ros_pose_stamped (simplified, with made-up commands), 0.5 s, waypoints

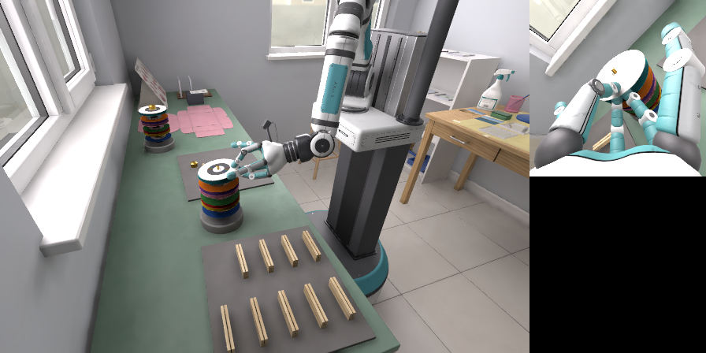R 569 200 204, 91 -28 -30, -29 10 -95, 0, tips 0 -6 145, 90 -29 145, 6 6 147, -6 6 147, -98 -32 141. Base. Camera 720 864 606, -29 -79 -54, -94 33 2
pose: {position: {x: 0.5694, y: 0.2002, z: 0.2036}, orientation: {x: -0.476, y: 0.652, z: -0.475, w: 0.352}}
gripper: {position: 0.0000}
thumb: {thumb_x: 0.0000, thumb_y: -0.0061, thumb_z: 0.1450}
index: {index_x: 0.0895, index_y: -0.0294, index_z: 0.1448}
middle: {middle_x: 0.0060, middle_y: 0.0061, middle_z: 0.1473}
ring: {ring_x: -0.0059, ring_y: 0.0061, ring_z: 0.1473}
little: {little_x: -0.0982, little_y: -0.0320, little_z: 0.1412}
base: {forward: 0.0000, left: 0.0000, turn_left: 0.000}

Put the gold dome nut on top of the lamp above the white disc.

pose: {position: {x: 0.5695, y: 0.2001, z: 0.2038}, orientation: {x: -0.476, y: 0.652, z: -0.475, w: 0.352}}
gripper: {position: 0.0090}
thumb: {thumb_x: 0.0000, thumb_y: -0.0174, thumb_z: 0.1449}
index: {index_x: 0.1025, index_y: -0.0334, index_z: 0.1371}
middle: {middle_x: 0.0058, middle_y: 0.0087, middle_z: 0.1463}
ring: {ring_x: -0.0061, ring_y: 0.0088, ring_z: 0.1464}
little: {little_x: -0.1031, little_y: -0.0336, little_z: 0.1379}
base: {forward: 0.0003, left: -0.0005, turn_left: 0.000}
